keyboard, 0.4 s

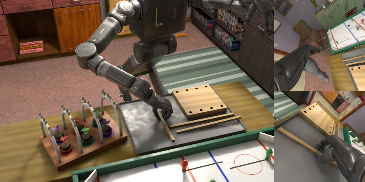R 93 960 1141, 0 100 0, 96 0 27, 11, tips 15 33 124, 24 59 126, 7 60 125, -10 40 66, -22 39 60. L 473 553 1205, 0 100 1, -50 0 87, 96, tips 15 12 123, 21 -106 124, 4 -106 125, -13 -107 122, -28 -104 102. Base. Camera 979, -1 58 82, 100 2 0

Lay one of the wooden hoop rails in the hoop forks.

R> x11 thumb 1 9 -3 index -1 -5 -2 middle -1 -5 -2 ring 0 0 -4 little 0 1 -4
